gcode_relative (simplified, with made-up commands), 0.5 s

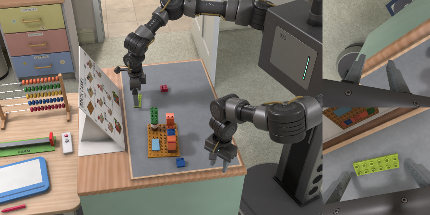R 575 -458 844, 0 0 -100, -48 -88 0, 110. L 499 99 872, 0 0 -100, 37 -93 0, 42. Base. Camera 1137 901 2035, -34 -68 -65, -88 47 -2

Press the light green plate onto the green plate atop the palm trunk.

T1 G91 G1 X-0.5 Y0.1 Z-14.9 A-0.3 B-0.2 C0.0 S69.6
